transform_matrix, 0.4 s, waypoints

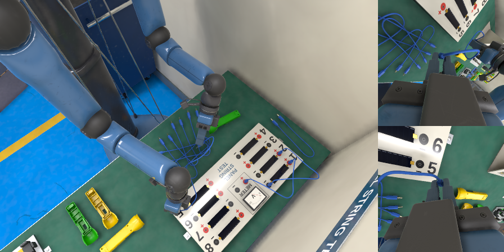R 494 -318 115, 4 -27 -96, 14 -95 27, 12. L 466 -64 188, 9 -61 -79, 16 -77 61, 12. Base. Camera 590 -380 1011, -21 38 -90, 89 46 -1
right matrix: 0.989 0.144 0.036 0.494 0.148 -0.952 -0.268 -0.318 -0.005 0.270 -0.963 0.115; gripper: 0.012
left matrix: 0.983 0.163 0.088 0.466 0.183 -0.773 -0.607 -0.064 -0.031 0.613 -0.790 0.188; gripper: 0.012
base: 0.000 0.000 0.000

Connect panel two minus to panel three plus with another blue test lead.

right matrix: 0.989 0.144 0.033 0.495 0.148 -0.952 -0.267 -0.318 -0.007 0.269 -0.963 0.114; gripper: 0.000
left matrix: 0.983 0.164 0.086 0.468 0.182 -0.774 -0.606 -0.064 -0.033 0.612 -0.791 0.187; gripper: 0.000
base: 0.054 -0.013 -0.098
